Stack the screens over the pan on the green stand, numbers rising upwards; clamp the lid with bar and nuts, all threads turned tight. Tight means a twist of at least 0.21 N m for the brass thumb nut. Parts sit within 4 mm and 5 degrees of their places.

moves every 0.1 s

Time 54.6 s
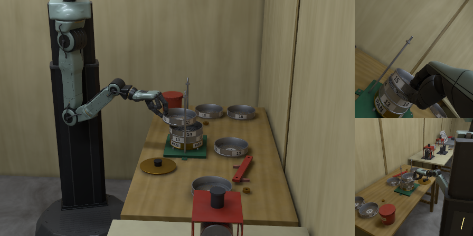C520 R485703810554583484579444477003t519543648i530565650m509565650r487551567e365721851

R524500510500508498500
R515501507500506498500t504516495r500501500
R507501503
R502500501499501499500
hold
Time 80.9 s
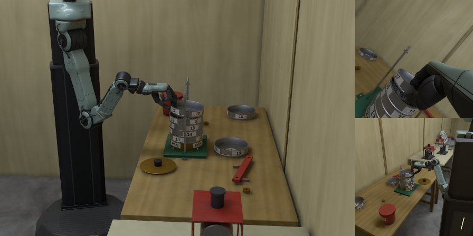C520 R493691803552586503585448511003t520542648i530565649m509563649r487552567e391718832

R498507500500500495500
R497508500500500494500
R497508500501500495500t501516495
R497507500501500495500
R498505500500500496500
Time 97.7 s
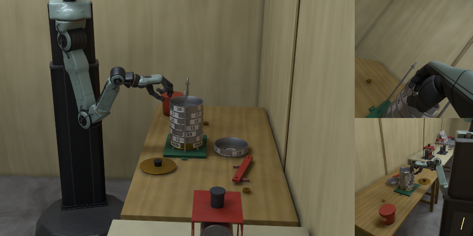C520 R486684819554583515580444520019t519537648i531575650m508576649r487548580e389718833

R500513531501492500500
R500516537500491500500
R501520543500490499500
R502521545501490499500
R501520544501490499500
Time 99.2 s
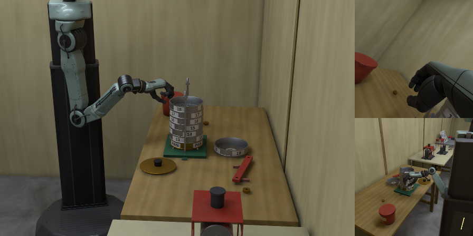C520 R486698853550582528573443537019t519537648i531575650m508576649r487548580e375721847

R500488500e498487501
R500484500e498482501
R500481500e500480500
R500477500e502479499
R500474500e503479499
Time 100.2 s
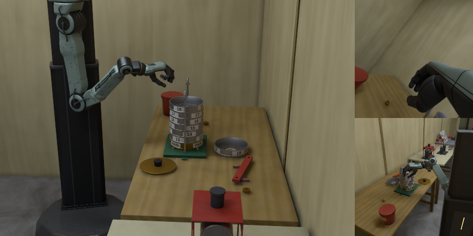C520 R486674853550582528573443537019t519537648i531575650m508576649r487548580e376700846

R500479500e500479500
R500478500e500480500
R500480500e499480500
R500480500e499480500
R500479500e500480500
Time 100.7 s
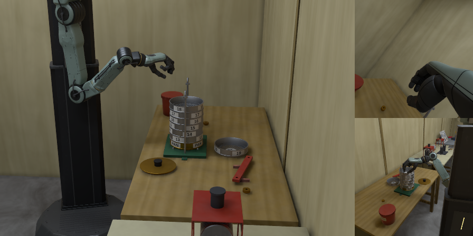C520 R486662853550582528573443537019t519537648i531575650m508576649r487548580e376688846

R500480500e499480500
R500479500e499480500
R499480500e499480500
R500480500e499480500
R500480500e499480500
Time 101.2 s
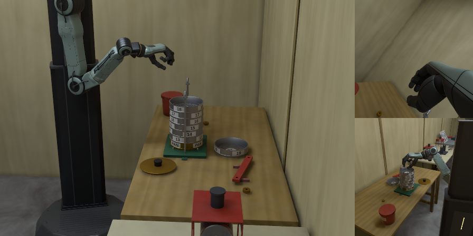C520 R486651853550582528573443537019t519537648i531575650m508576649r487548580e376677846

R500481500e499480500
R500480500e500480500
R500480500e500480500
R500481500e498480501
R500485500e495480502
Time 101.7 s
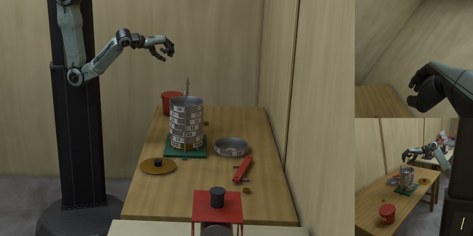C520 R486640853550582528573443537019t519537648i531575650m508576649r487548580e375665846

R500490500e496485502
R500495500e498493501
hold
R500499500
hold
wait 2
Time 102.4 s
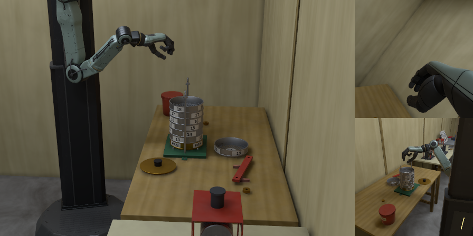C520 R486639853550582528573443537019t519537648i531575650m508576649r487548580e374661847

B505500499
B513500498
B522500495
B530500491
B538499488
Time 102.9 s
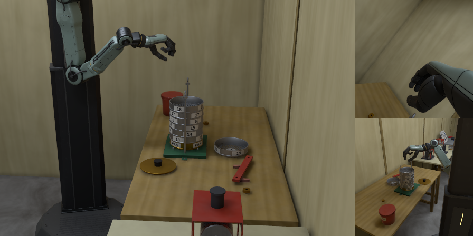C520 R488639842550582527573443537019t519537648i531575650m508576649r487548580e376661838

B544499487
B550499489
B555499489
B558499488
B560499488
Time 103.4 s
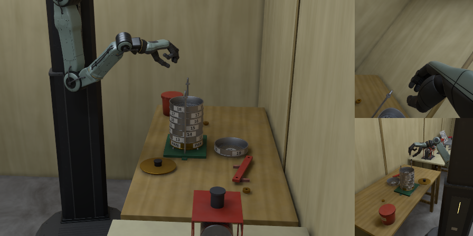C520 R493639807552582525575443533019t519537648i531575650m508576649r487548580e380661810

B560499488
B559499489
B556499490
B552499491
B547499491
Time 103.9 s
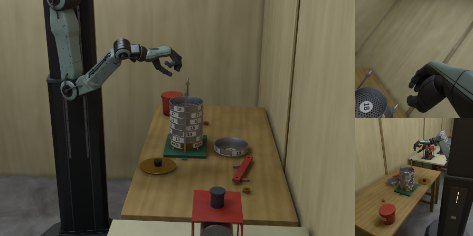C520 R496639770553582523576443530019t519537648i531575650m508576649r487548580e384661778

B542499493
B535499495
B526499497
B518500498
B509500500
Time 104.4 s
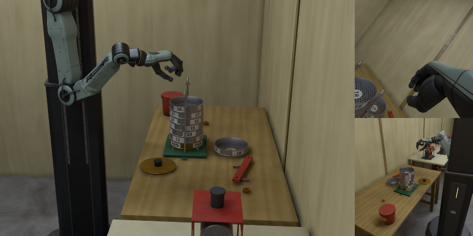C520 R497639752553582522577443529019t519537648i531575650m508576649r487548580e385661760

B503500502
B504500509
B510500520
B515500530
B519500538
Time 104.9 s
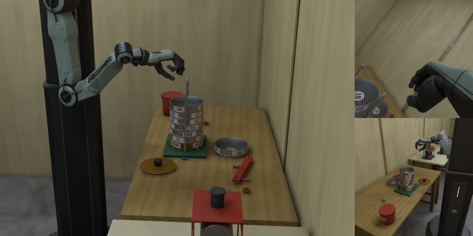C520 R499638756551582525575443534019t519537648i531575650m508576649r487548580e387661756

R501500499 B523501546
B527501553
B529501557
B531501560
B532502563
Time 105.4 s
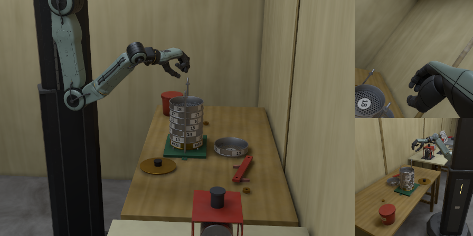C520 R505638767545582535566443549019t519537648i531575650m508576649r487548580e395661744

B532502565
B532502563
B531502560
B529501556
B526501551
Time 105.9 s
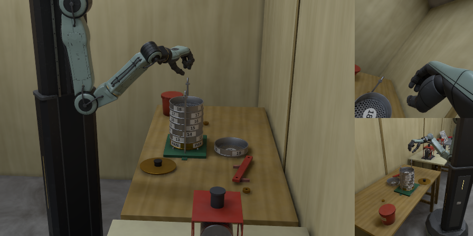C520 R509638780536582545553443563019t519537648i531575650m508576649r487548580e407661732

B523501545
B519501538
B515501528
R499500500 B510500518
B505500508
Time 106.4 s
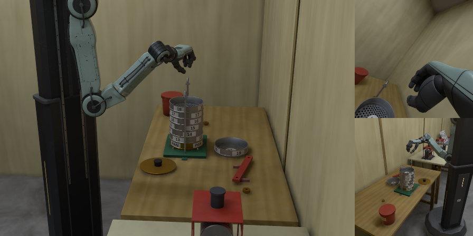C520 R510639786530582549545443568019t519537648i531575650m508576649r487548580e415661726

hold
hold
R500500500
hold
hold
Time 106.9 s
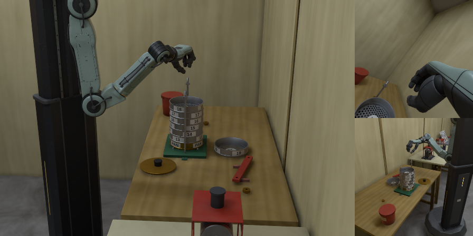C520 R510639786530582549545443568019t519537648i531575650m508576649r487548580e415661726

hold
hold
R501502500
R508511499
R516522497500501500500
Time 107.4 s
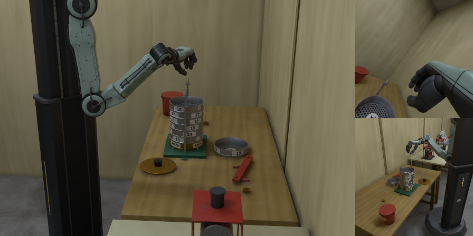C520 R512642786530582549545443568019t519537648i531575650m508576649r487548580e415661726

R523531495500502500500
R527537493500504500500
R528540493500505499500
R526542495500505499500
R524544497500506499500
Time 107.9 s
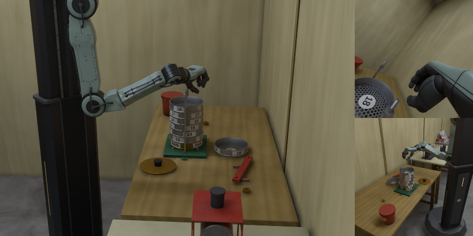C520 R527664783534582547550442565019t519537648i531575650m508576649r487548580e415661726

R522546498499506499500
R519547499499506500500
R518547500500507499500
R518547501500508499500
R517547501499507499500
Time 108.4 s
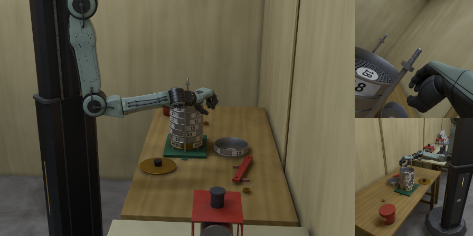C520 R538690783539582542557442558019t519537648i531575650m508576649r487548580e416661726

R517547501499507499500
R518547500500507500500
R519546500500507500500
R519546500499508500500
R515544500498507500500
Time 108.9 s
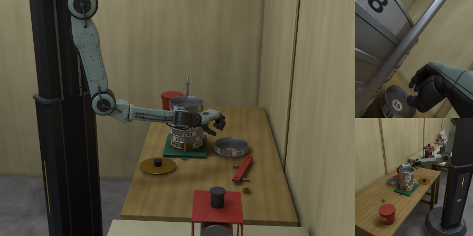C520 R548716783544582536565443551019t519537648i531575650m508576649r487548580e424660728

R510539500499505500500
R505529500
R502519500499501500500
R501510500
hold
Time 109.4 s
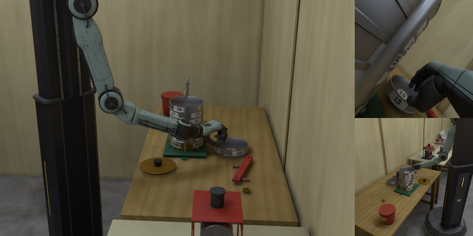C520 R550728782546582533566443549019t519537648i531575650m508576649r487548580e432659730

hold
hold
R499509500
R499518499
R500520499
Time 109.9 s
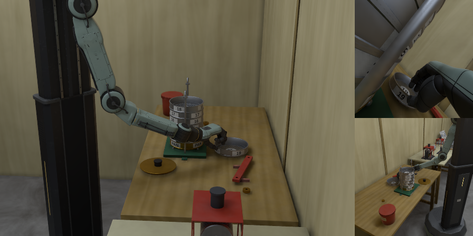C520 R550733782546583533566444549019t519537648i531575650m508576649r487548580e434658730

R501518500
R500514500
R500509500
R499505500
R500501500
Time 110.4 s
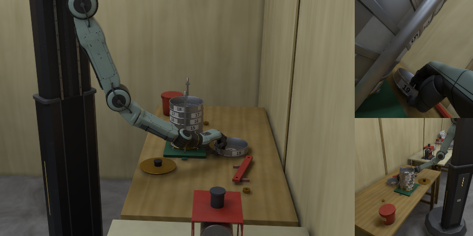C520 R550738782546583533566444549019t519537648i531575650m508576649r487548580e439657731

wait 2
Rt500501500i500497500m500497500
Rt500503500i500496500m500496500
Ri500495500m500496500
Rt500503501i500495500m500496500
Rt500503501i500495500m500496500
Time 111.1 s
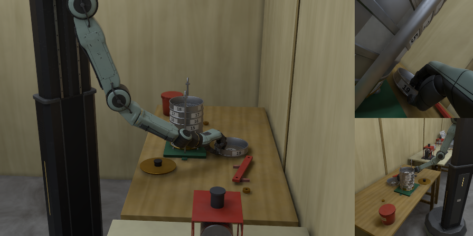C520 R550738782545583533566444549011t519540649i531569650m508571650r487548580e440657731

Rt500503500i500495500m500496500
Rt500505500i500495500m500495500
Rt500501500i499500500m500495500
Ri499498499m499500500
Rt501508497i499495498m499498498r500500499
Rt502515495i499491497m499495497r500500496
Rt502519493i498490496m500492496
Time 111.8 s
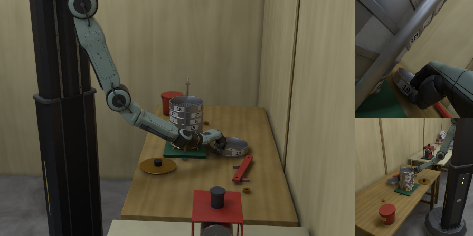C520 R550739782545583533566444549005t519543648i531566650m508567649r487548578e440657731

R500495500t502518494r500500496
R500486500r500500497
R499477501i498492497r500500497
R498470501r500501497
R498465501501499499500r500501497
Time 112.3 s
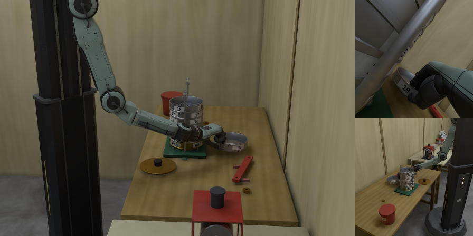C520 R550730783545583533567444550003t519543648i531565649m509567649r487549573e433659730

R497462502
R496461503501498500500m499492496r500501497
R496458503
R495453502501498500500
R493450502r500501498
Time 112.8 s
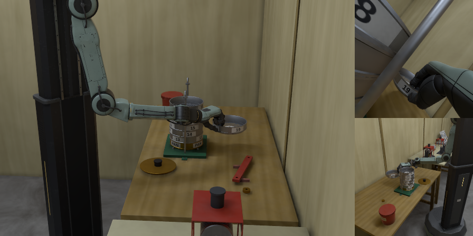C520 R548707784544583535565444551003t519543648i531565649m509566649r487550569e423660728

R494448502500498499500
R492449505
R490450509501500500500
R487453513501502500500
R482456519501503500500
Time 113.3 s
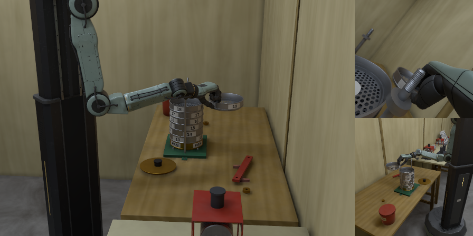C520 R543680788544583534565444552003t519543648i531565649m509566649r487551567e418661727

R476462521501505500500
R470471519501507499500
R465480515501508499500
R461488509501508500500
R459496503501508500500
